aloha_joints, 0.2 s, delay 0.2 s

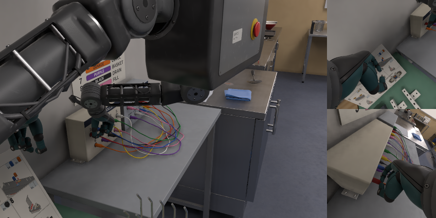R joints 19 7 -42 81 -9 -99 125, 491 -113 100, 13 19 -97, 9 -98 -18, 0, tips 18 38 106, 21 54 108, 6 45 63, -10 43 56. L joints -8 69 -23 142 33 -75 58, 334 258 266, -21 0 -98, -98 1 21, 8, tips 17 -30 107, 18 -64 108, 6 -44 74, -10 -40 66. Torso joints 630. Base. Camera -306 647 672, 50 -77 -39, -84 -55 0
[-0.133, 1.210, -0.394, 2.473, 0.578, -1.301, 1.008, 0.09, 0.017, -0.030, 0.107, 0.018, -0.064, 0.108, 0.006, -0.044, 0.074, -0.010, -0.040, 0.066, 0.325, 0.122, -0.736, 1.412, -0.152, -1.735, 2.187, 0.00, 0.018, 0.038, 0.106, 0.021, 0.054, 0.108, 0.006, 0.045, 0.063, -0.010, 0.043, 0.056, 0.630, 0.000, 0.000, 0.000]

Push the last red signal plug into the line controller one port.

[-0.129, 1.209, -0.394, 2.471, 0.580, -1.302, 1.005, 0.09, 0.017, -0.029, 0.107, 0.017, -0.064, 0.108, 0.006, -0.044, 0.074, -0.010, -0.040, 0.066, 0.354, 0.101, -0.732, 1.381, -0.151, -1.737, 2.179, 0.00, 0.018, 0.044, 0.103, 0.020, 0.048, 0.105, 0.007, 0.045, 0.062, -0.010, 0.044, 0.055, 0.630, 0.000, 0.000, 0.000]
